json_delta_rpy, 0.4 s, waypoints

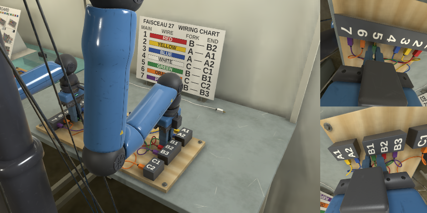R 303 -193 897, 0 6 -100, -100 0 0, 20. L 242 180 895, 0 0 -100, 100 0 0, 11. Base. Camera -378 -611 1534, 71 46 -53, 54 -84 0

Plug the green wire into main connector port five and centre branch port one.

{"right": {"position": {"x": 0.1, "y": 0.1, "z": 0.0}}, "left": {"position": {"x": -0.1, "y": 19.4, "z": -0.1}, "grip": 0.00}, "base": {"forward": -0.1, "left": -0.2, "turn_left": 0.0}}
